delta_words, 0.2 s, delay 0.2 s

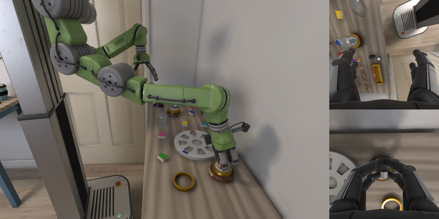R 223 408 447, 32 95 2, 8 0 -100, 0, tips 18 -8 146, 18 5 146, -18 14 146, -18 -15 146. L -117 259 971, 8 99 -11, -99 9 11, 126, tips 18 74 147, 18 -74 147, -18 -74 147, -18 74 147. Base. Camera 1321, 1 43 90, 100 -2 0

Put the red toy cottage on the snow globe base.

R up 1 open 10t500490501i500511501m500505500r500496500 L right 0 tipaway 0 B500500500
